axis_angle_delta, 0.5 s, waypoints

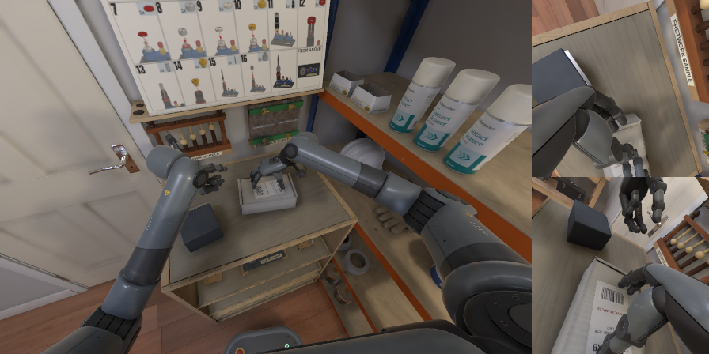R 599 -77 100, 2 2 -100, 23 97 2, 92, tips 16 -7 124, 29 101 125, 6 101 124, -13 40 67. L 589 88 190, 56 -72 -41, 3 -47 88, 30, tips 16 -24 123, 26 -70 125, 6 -70 125, -13 -40 67. Base. Head -7 47. Camera 130 -10 653, 68 -8 -73, -12 -99 0

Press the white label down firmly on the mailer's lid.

right position: 0.0 0.0 -1.0; rotation: -0.45 0.24 -0.86 0.2; gripper: 9.2; thumb: 0.0 0.1 0.0; index: 0.0 0.0 0.0; middle: 0.0 0.0 0.0; ring: 0.0 0.0 0.0
left position: 0.0 0.0 0.0; gripper: 3.0; thumb: 0.0 0.0 0.0; index: 0.0 0.0 0.0; middle: 0.0 0.0 0.0; ring: 0.0 0.0 0.0
base: 0.0 0.0 0.0
